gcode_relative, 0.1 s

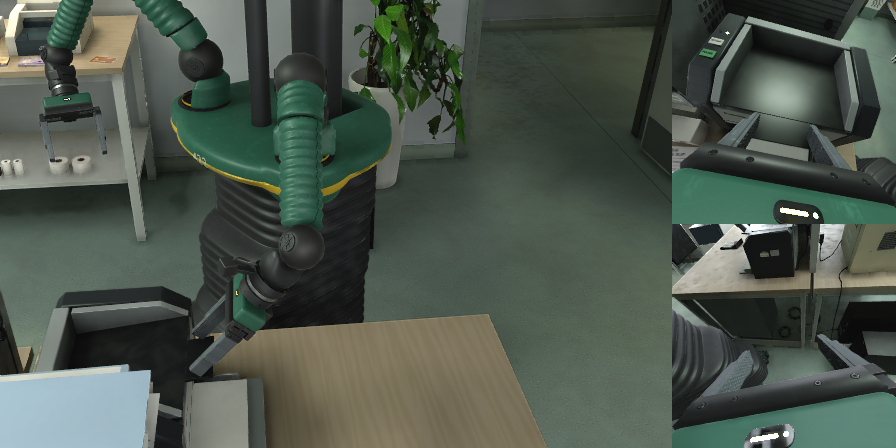R 376 -280 218, 25 70 -67, 95 -31 3, 110. L 537 493 204, 54 -39 -75, -58 -81 0, 81. Base. Camera 1030 1381 1086, -56 -63 -54, -75 67 1

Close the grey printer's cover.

T2 G91 G1 X0.2 Y-0.4 Z-2.7
